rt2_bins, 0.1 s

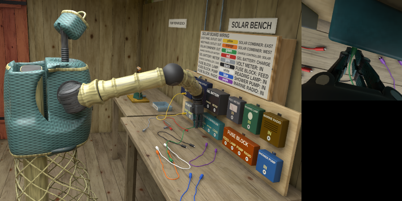R 901 -97 90, 9 -4 -99, -7 -100 4, 14. Base. Camera -94 -1675 726, 36 90 -26, 93 -36 5

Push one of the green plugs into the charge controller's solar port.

0 128 128 128 128 128 128 255 128 128 128
